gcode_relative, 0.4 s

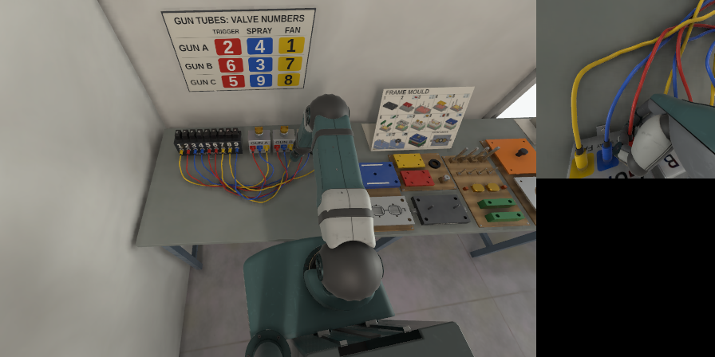R 676 -132 39, 67 -56 -49, -5 62 -78, 0, tips 21 40 105, 20 49 107, 6 45 63. Base. Head -10 59. Camera 4 159 949, 51 -9 -86, -17 -98 0

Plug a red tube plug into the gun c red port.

G91 G1 X0.0 Y-0.3 Z1.7
M100 (thumb) 0.0 1.4 -0.9
M100 (index) 0.9 -1.2 -0.2
